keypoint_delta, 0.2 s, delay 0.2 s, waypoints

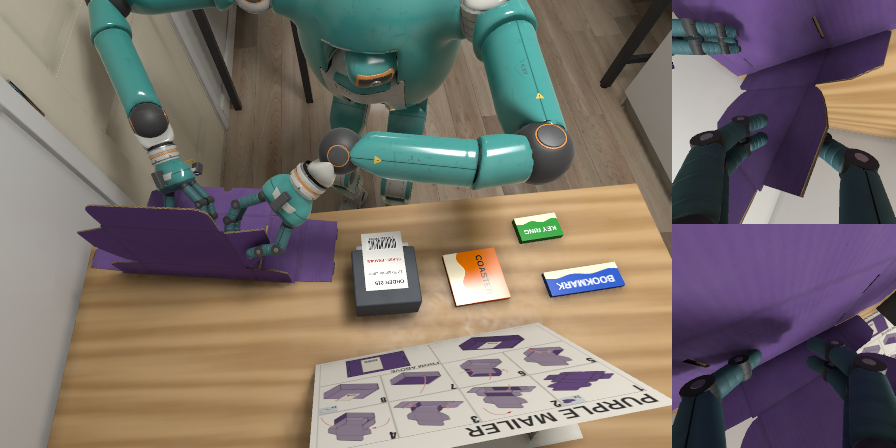R -360 757 382, 29 60 -75, 89 -45 -1, 49, tips 0 -33 145, 12 33 147, -12 33 147. L -210 636 293, -76 52 -38, 60 36 -71, 34, tips 0 26 146, 12 -25 146, -12 -26 146. Base. Camera 789, -7 89 45, 100 8 0

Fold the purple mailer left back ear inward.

R499509500490508503511495501t500488501i500499500m500499499 L515497448526522502518514473t500500500i500500500m500500500 B500500500
